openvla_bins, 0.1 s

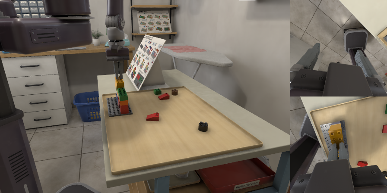R -117 -92 870, 2 93 37, 97 -10 21, 7. L -411 -362 1071, 2 93 36, 68 26 -69, 94. Base. Camera 362, -2 -93 -37

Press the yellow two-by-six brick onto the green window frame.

128 125 127 128 128 128 23 128 128 128 128 128 128 255 128 128 128
